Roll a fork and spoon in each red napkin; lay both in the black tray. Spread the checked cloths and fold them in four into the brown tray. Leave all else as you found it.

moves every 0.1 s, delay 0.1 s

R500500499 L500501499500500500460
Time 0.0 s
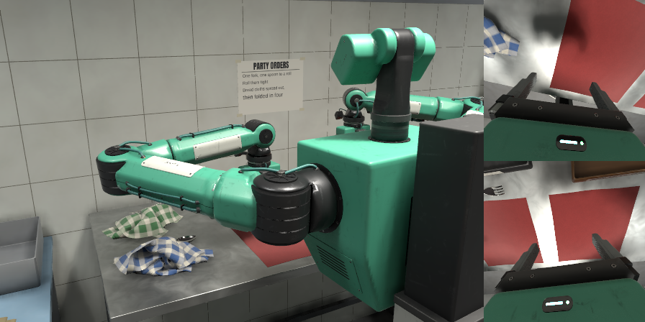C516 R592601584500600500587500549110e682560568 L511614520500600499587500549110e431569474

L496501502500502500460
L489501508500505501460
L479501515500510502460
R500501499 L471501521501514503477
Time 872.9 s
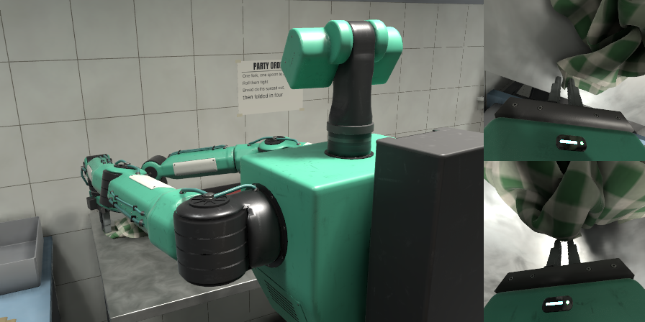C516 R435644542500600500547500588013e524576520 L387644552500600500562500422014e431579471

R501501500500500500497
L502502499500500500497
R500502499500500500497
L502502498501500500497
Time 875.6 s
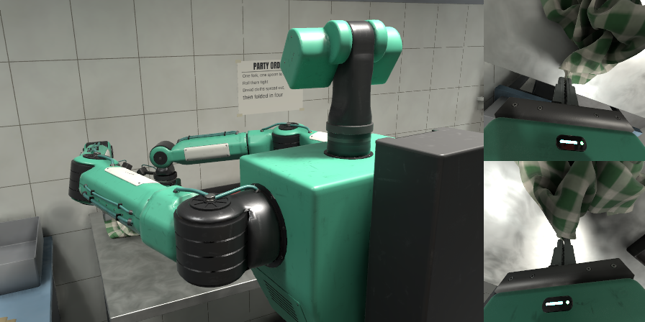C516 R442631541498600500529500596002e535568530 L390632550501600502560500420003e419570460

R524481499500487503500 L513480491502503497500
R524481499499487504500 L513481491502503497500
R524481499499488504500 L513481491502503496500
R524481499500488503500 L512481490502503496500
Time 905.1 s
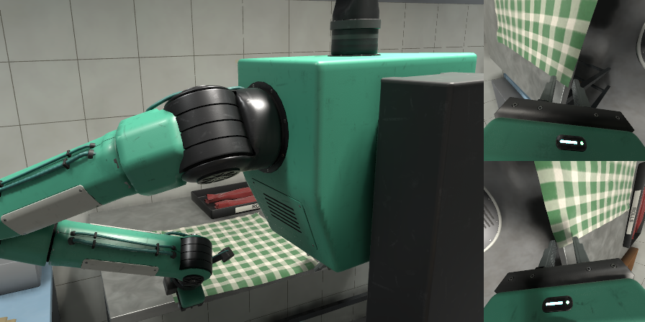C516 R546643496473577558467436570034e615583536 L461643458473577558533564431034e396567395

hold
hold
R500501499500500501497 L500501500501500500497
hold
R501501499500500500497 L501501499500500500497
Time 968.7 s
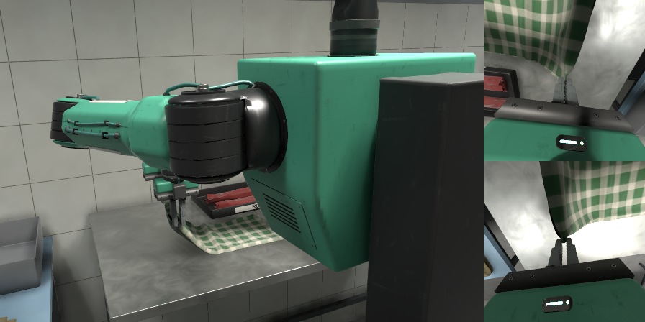C516 R456617504500600500592500539009e545562532 L438618546502600501408503461003e417538458

R512469504e504488507 L512468504500500501500e505481506
R512469504e508485509 L512468504e506482505
R513470504e508481510 L512470504500500501500
R513470506 L512470504
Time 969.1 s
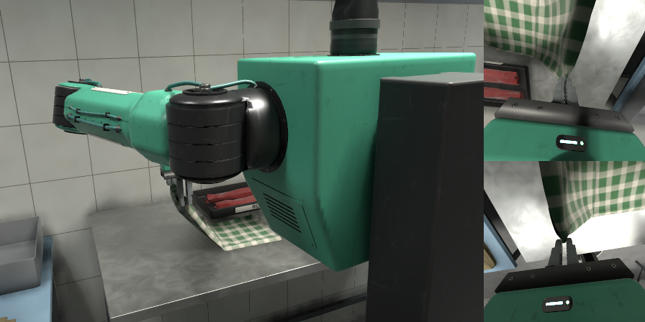C516 R461602506500600500592500539009e549555536 L444602548501600500408501461003e418530460

R515471506501499499500 L513471504500499500500
R516471506501498499500 L513471505500498499500
R517472506501497498500e511472510 L514471505500498499500
R518472507e511466510 L515471505501498499500
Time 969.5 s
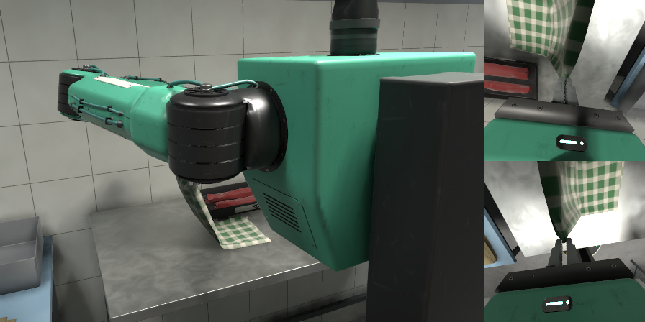C516 R468589509501600500591499540009e553548540 L449589550501600500409501459003e421524462

R519472508501498498500e515469510 L515472505501497499500
R519473507500497498500e514468508 L514472505501497498500
R517472507500497498500 L514472505501497498500
R517472507501498499500e514470505 L514472505
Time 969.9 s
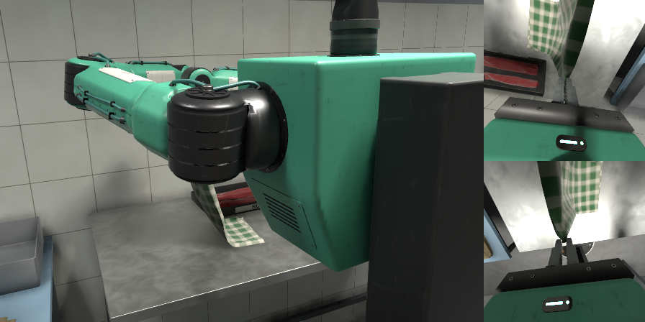C516 R475576512503600502590497544009e559534544 L455577553504600502410504456003e424518464

R518473507501498499500e516465504 L514473505501498499500
R518471508501498498500e516468503 L514471505501497499500e512485507
R518471507501497498500e516468501 L514471505501497499500e512484506
R518472507501497498500e517470501 L514472505501497499500e512486505
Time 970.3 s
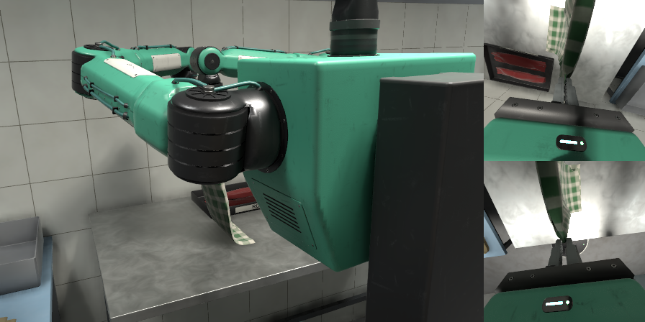C516 R482564515505600503588494547009e566520546 L461564556505600503412506453003e428512466

R517473506e516473500 L513473504500497498500e512488505
R517475506500497498500e517471498 L510474502500497498500
R515478505500492499500e515476498 L505478498501493499500
R513481504501488499500e512486499 L500482493501488499500
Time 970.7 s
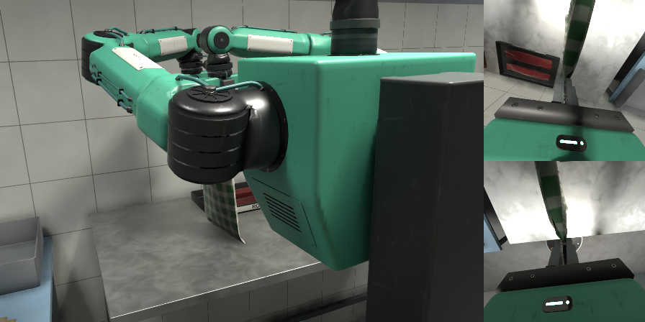C516 R490552519507600504586492551009e573507545 L466552558508600504415509449003e432506467

R511484504501486499500e511485498 L495483490501485499500
R510487504501485499500e512482497 L492486488501485499500
R510486504500484499500e511487498 L491486486501484499500
R509486503500484499497e510492499 L492487485500484499500
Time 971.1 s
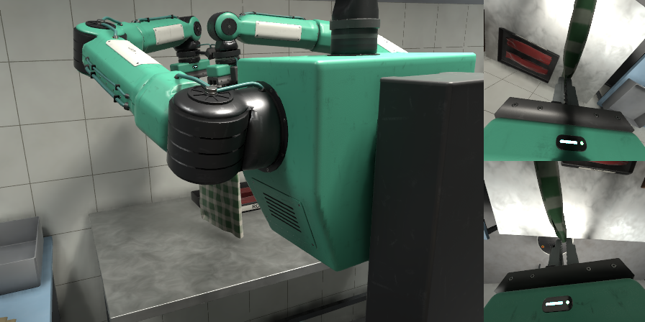C516 R495544521507600507574490567005e579500544 L464544555508599507427511433003e429502463

R509487505501484499500e510488497 L493487485500484500500
R508487506501484499500e512484496 L493487485500484500500
R508488506501484500500e511488497 L494487484501484500500
R507489506501485500500 L494489483501484499500
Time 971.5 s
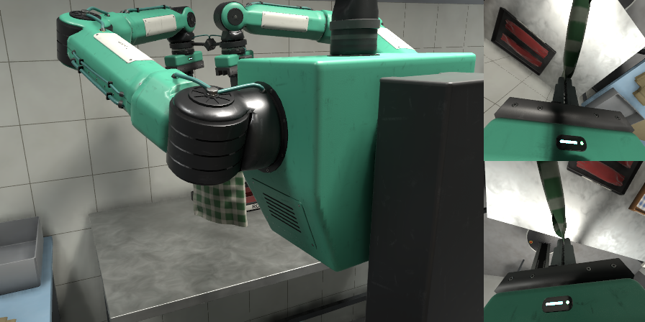C516 R499538523507599509555489583002e583494543 L461539549506599509445511417003e424498457

R506492506501484499506 L496492484501485499500
R505495506501484499500 L496496484501485500500
R505499507501484500500 L497499483500484500500
R505500507501484500500 L498500483500484499500
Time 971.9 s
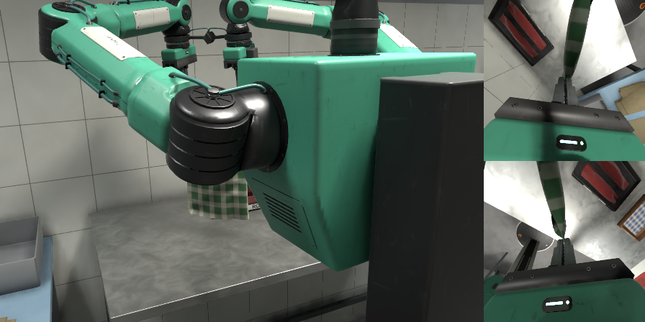C516 R501534526505599512534487593002e587494543 L458535542504599512466513407003e420495450

R504501508500484500500 L499500483501484500500e492493485
R502501508501485500500 L499500482501484500500e493492485
R502501507501485500500 L500500482501485500500e494494487
R501500507501484500500 L500501482501484500500e494495487
